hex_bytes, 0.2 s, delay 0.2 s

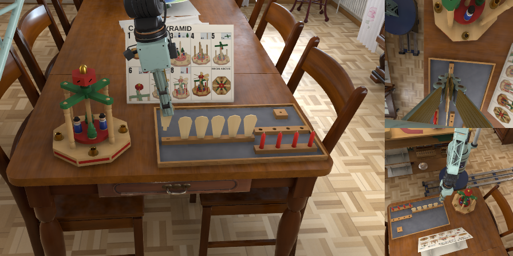R -51 634 1019, 18 98 2, -7 -1 100, 1. Base. Camera 1544, 2 57 82, 100 -4 0

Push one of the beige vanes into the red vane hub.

85F74372C879A429DBFFF800800800
